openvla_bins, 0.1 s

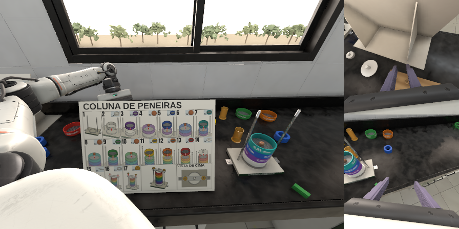R 524 178 338, 24 33 91, 92 23 -33, 89. L -202 66 588, 28 96 8, -87 28 -40, 32. Base. Head 43 35. Camera 1366, 0 -82 -57

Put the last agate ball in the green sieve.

128 128 128 128 128 128 177 124 133 128 129 135 132 63 128 128 128 128 128
